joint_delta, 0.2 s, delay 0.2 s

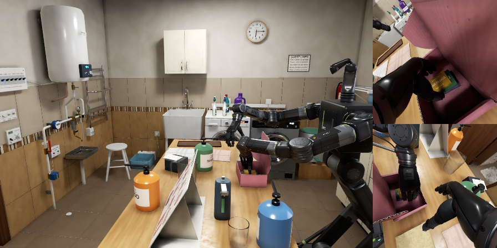R joints 70 28 -51 73 78 -85 1, 553 -124 1059, -30 8 -95, 74 65 -18, 96, tips 15 -12 123, 21 104 125, 4 106 125, -13 107 122, -28 104 102. L joints 71 16 -81 60 109 -69 -62, 492 -2 924, -12 0 -99, 17 99 -2, 66, tips 15 -6 125, 21 -87 125, 4 -87 125, -13 -88 122, -27 -87 109. Torso joints 374. Base. Camera 742 1427 1537, 9 -97 -23, -100 -9 -1

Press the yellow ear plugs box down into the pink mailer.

R486388468391463516639500t500500500i500502500m500500500r500500500l500500500 L533561512581521507563500t500500500i500499500m500500500r500500499l500498500 B500500500
